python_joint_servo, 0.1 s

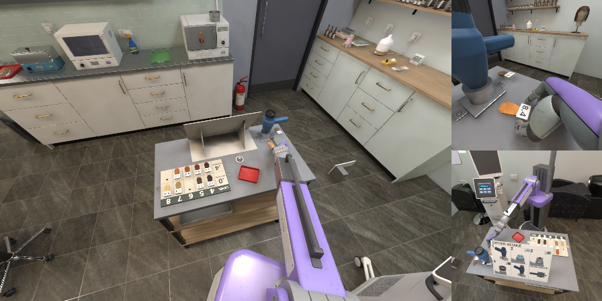R joints -12 74 129 -27 -28 85, 793 139 17, 40 44 -81, 74 -67 0, 19, tips 15 21 122, 15 74 123, 6 36 87, -9 32 79, -18 32 70. Torso joints 663. Base. Head 20 50. Camera 29 198 818, 60 22 -77, 34 -94 0
arm.servo_j([-0.201, 1.285, 0.129, -0.469, -0.480, 1.487])
arm.gripper.move(0.019)
arm.move_thumb(0.015, 0.021, 0.122)
arm.move_index(0.015, 0.074, 0.123)
arm.move_middle(0.006, 0.036, 0.087)
arm.move_ring(-0.009, 0.032, 0.079)
arm.move_little(-0.018, 0.032, 0.070)
torso.move(0.663)
base.move(0.000, 0.000, 0.000)
head.move(0.348, 0.872)

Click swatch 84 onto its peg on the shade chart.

arm.servo_j([-0.202, 1.284, 0.127, -0.471, -0.480, 1.489])
arm.move_thumb(0.014, 0.021, 0.122)
arm.move_ring(-0.009, 0.032, 0.078)
arm.move_little(-0.018, 0.033, 0.070)
